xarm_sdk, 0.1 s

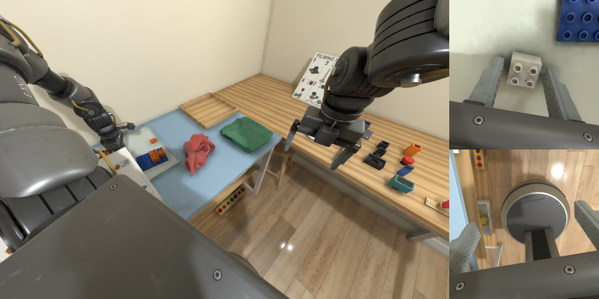R 457 -11 263, 0 0 -100, 0 -100 0, 110. L 252 688 25, 0 0 -100, -59 -81 0, 46. Base. Camera 117 43 569, 57 36 -74, 54 -84 0
right.set_servo_cartesian([456.7, -11.3, 262.5, 180.0, 0.0, 0.0])
right.set_gripper_position(850)
left.set_servo_cartesian([251.5, 688.1, 24.8, 179.8, -0.1, -36.3])
left.set_gripper_position(358)
base.move(0.0, 0.0, 0.0)

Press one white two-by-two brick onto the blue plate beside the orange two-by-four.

right.set_servo_cartesian([456.7, -11.6, 262.5, 180.0, 0.0, 0.0])
left.set_servo_cartesian([251.5, 688.3, 25.5, 180.0, -0.2, -36.8])
left.set_gripper_position(49)
